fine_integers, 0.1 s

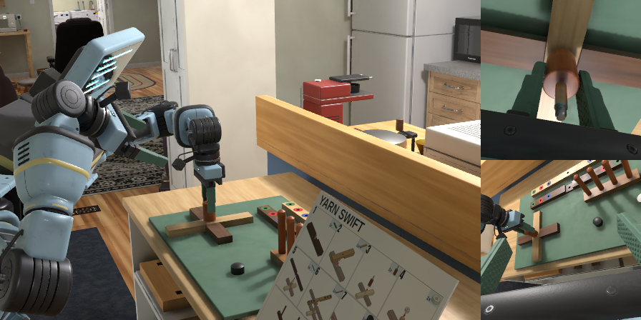R 397 -198 366, 60 63 -50, 48 -78 -41, 110. L 454 230 76, 0 0 -100, -39 92 0, 32. Base. Camera 664 -1414 682, -7 96 -28, 100 6 -3
39715,-19774,36622,-22614,-3690,-10557,11000,45397,22957,7586,-6268,30752,-10,3205,0,0,0

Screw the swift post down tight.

39735,-19801,36610,-22610,-3689,-10558,11000,45356,22874,7338,1570,31452,26,2212,-1,-11,2
